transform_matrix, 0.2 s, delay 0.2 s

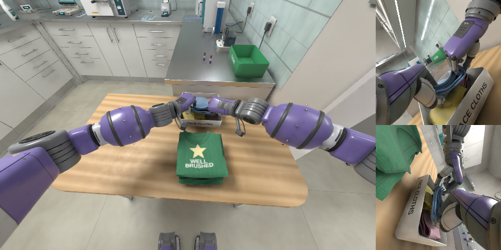R 595 -127 876, 62 -6 -78, 34 92 20, 0, tips 17 39 124, 16 57 126, 6 45 63, -10 43 56. L 604 -25 877, 42 -28 -86, -72 48 -50, 1, tips 17 -35 124, 16 -57 124, 7 -45 63, -10 -43 55. Base. Head 0 52. Camera 161 0 1309, 62 0 -78, 0 -100 0
right matrix: -0.705 0.336 0.625 0.595 0.387 0.920 -0.058 -0.127 -0.594 0.201 -0.779 0.876; gripper: 0.000; thumb: 0.017 0.039 0.124; index: 0.016 0.057 0.126; middle: 0.006 0.045 0.063; ring: -0.010 0.043 0.056
left matrix: -0.554 -0.718 0.421 0.604 -0.833 0.479 -0.278 -0.025 -0.002 -0.505 -0.863 0.877; gripper: 0.001; thumb: 0.017 -0.035 0.124; index: 0.016 -0.057 0.124; middle: 0.007 -0.045 0.063; ring: -0.010 -0.043 0.055
base: 0.000 0.000 0.000
head: -0.002 0.902

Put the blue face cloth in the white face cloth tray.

right matrix: -0.699 0.333 0.632 0.587 0.387 0.920 -0.058 -0.128 -0.601 0.204 -0.772 0.870; thumb: 0.016 0.049 0.120; index: 0.018 0.045 0.121
left matrix: -0.558 -0.718 0.416 0.596 -0.830 0.485 -0.275 -0.024 -0.004 -0.499 -0.866 0.871; gripper: 0.000; thumb: 0.016 -0.046 0.120; index: 0.018 -0.046 0.120
